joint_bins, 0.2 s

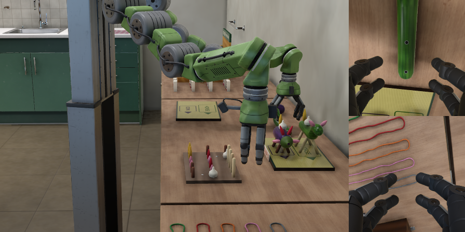R joints 41 70 -20 56 130 135 -1, 548 -600 204, 0 0 -100, 0 100 0, 26, tips 18 -21 147, 18 21 147, -18 21 147, -18 -21 147. L joints 4 29 22 47 138 122 -28, 627 236 80, 1 0 -100, 95 32 0, 68, tips 18 42 146, 18 -42 147, -18 -42 147, -18 42 147. Torso joints 778. Base. Camera 625 -1796 646, -22 94 -27, 97 23 0

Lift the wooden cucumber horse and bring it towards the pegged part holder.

128 128 128 128 128 128 128 54 128 128 128 128 128 128 128 128 128 128 128 128 127 128 122 128 133 119 134 122 128 125 128 128 132 128 128 132 128 128 124 128 128 128 128 128
